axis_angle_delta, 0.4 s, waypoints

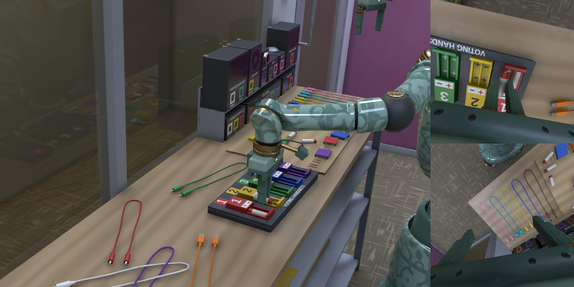R 479 -184 1110, 0 0 -100, 19 98 0, 110. L 296 727 860, 0 -1 -100, -18 98 -1, 13. Base. Camera -379 1810 1555, 56 -73 -40, -78 -62 4

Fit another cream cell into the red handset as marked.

right position: -0.1 0.0 -0.1; rotation: -0.70 0.11 0.70 0.3
left position: -0.2 0.9 -0.2; rotation: 0.99 0.12 -0.02 0.7; gripper: 0.8
base: 0.0 0.0 0.0
